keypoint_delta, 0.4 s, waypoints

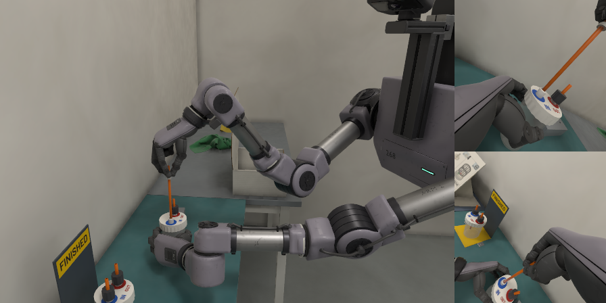R -144 328 770, -7 100 3, -96 -6 -27, 0, tips 14 40 124, 21 50 125, 5 53 125, -12 42 58, -28 40 52. L -146 521 793, 0 27 96, 100 0 0, 56, tips 15 -13 124, 24 -84 126, 5 -85 125, -14 -84 122, -34 -77 109. Base. Camera 594, 0 33 94, 100 0 0

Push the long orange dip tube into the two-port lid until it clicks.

R500510500t499506498i500499500m500495497r500500500l500500500 L502505500485499500515501500t506442473i498535492m499522495r498509499l500500500 B500500500
